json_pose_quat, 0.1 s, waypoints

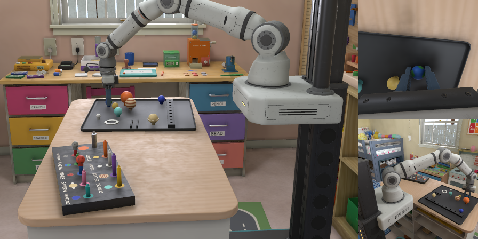R 654 -355 28, 0 0 -100, 12 -99 0, 28. Base. Camera 527 1598 553, -9 -95 -30, -100 9 1
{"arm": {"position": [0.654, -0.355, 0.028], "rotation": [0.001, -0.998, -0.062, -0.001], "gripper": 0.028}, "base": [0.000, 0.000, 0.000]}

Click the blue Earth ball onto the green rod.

{"arm": {"position": [0.656, -0.331, 0.061], "rotation": [0.001, -0.998, -0.060, 0.002], "gripper": 0.000}}
